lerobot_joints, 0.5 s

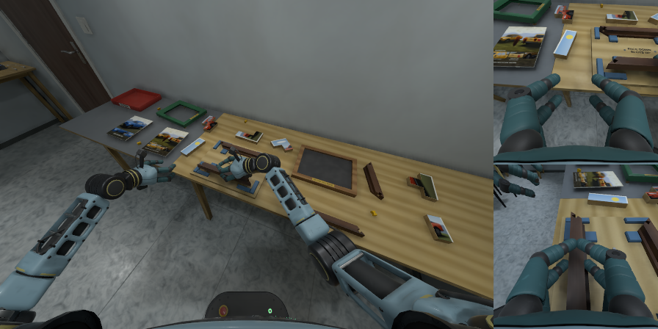R joints 30 -4 -27 72 50 -56 42, 578 103 68, 34 78 -53, 92 -40 0, 0, tips 19 -5 131, 19 8 130, -19 19 131, -19 -18 132. L joints -3 48 -1 107 56 -42 80, 562 325 91, 78 -28 -56, -34 -94 0, 43, tips 19 30 131, 19 -30 131, -19 -30 131, -19 30 131. Torso joints 694. Base. Head 0 48. Camera 132 2 592, 67 0 -74, 0 -100 0
{"right_j1.pos": 30.0, "right_j2.pos": -3.8, "right_j3.pos": -27.1, "right_j4.pos": 71.7, "right_j5.pos": 50.4, "right_j6.pos": -56.0, "right_j7.pos": 41.5, "right_grip.pos": 0, "right_thumb_x.pos": 18.6, "right_thumb_y.pos": -5.1, "right_thumb_z.pos": 130.8, "right_index_x.pos": 18.6, "right_index_y.pos": 8.1, "right_index_z.pos": 130.4, "right_middle_x.pos": -18.6, "right_middle_y.pos": 19.3, "right_middle_z.pos": 131.4, "right_ring_x.pos": -18.6, "right_ring_y.pos": -17.8, "right_ring_z.pos": 131.7, "left_j1.pos": -3.3, "left_j2.pos": 47.5, "left_j3.pos": -1.3, "left_j4.pos": 107.2, "left_j5.pos": 55.9, "left_j6.pos": -41.8, "left_j7.pos": 80.2, "left_grip.pos": 39, "left_thumb_x.pos": 18.6, "left_thumb_y.pos": 29.9, "left_thumb_z.pos": 131.0, "left_index_x.pos": 18.6, "left_index_y.pos": -29.7, "left_index_z.pos": 131.3, "left_middle_x.pos": -18.6, "left_middle_y.pos": -29.7, "left_middle_z.pos": 131.3, "left_ring_x.pos": -18.6, "left_ring_y.pos": 29.8, "left_ring_z.pos": 131.3, "t1.pos": 693.9, "forward.pos": 0.0, "left.pos": 0.0, "turn_left.pos": 0.0, "pan.pos": 0.1, "tilt.pos": 47.9}

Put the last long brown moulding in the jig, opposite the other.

{"right_j1.pos": 29.7, "right_j2.pos": -4.1, "right_j3.pos": -27.0, "right_j4.pos": 69.0, "right_j5.pos": 51.5, "right_j6.pos": -54.1, "right_j7.pos": 38.8, "right_grip.pos": 0, "right_thumb_x.pos": 18.6, "right_thumb_y.pos": -2.6, "right_thumb_z.pos": 129.9, "right_index_x.pos": 18.6, "right_index_y.pos": 4.6, "right_index_z.pos": 128.9, "right_middle_x.pos": -18.6, "right_middle_y.pos": 11.8, "right_middle_z.pos": 129.4, "right_ring_x.pos": -18.6, "right_ring_y.pos": -10.4, "right_ring_z.pos": 129.5, "left_j1.pos": -3.4, "left_j2.pos": 47.5, "left_j3.pos": -1.3, "left_j4.pos": 107.2, "left_j5.pos": 55.9, "left_j6.pos": -41.8, "left_j7.pos": 80.2, "left_grip.pos": 39, "left_thumb_x.pos": 18.6, "left_thumb_y.pos": 29.9, "left_thumb_z.pos": 131.4, "left_index_x.pos": 18.6, "left_index_y.pos": -30.9, "left_index_z.pos": 131.5, "left_middle_x.pos": -18.6, "left_middle_y.pos": -30.9, "left_middle_z.pos": 131.5, "left_ring_x.pos": -18.6, "left_ring_y.pos": 30.9, "left_ring_z.pos": 131.5, "t1.pos": 693.9, "forward.pos": 0.1, "left.pos": 0.0, "turn_left.pos": 0.0, "pan.pos": 0.2, "tilt.pos": 48.0}
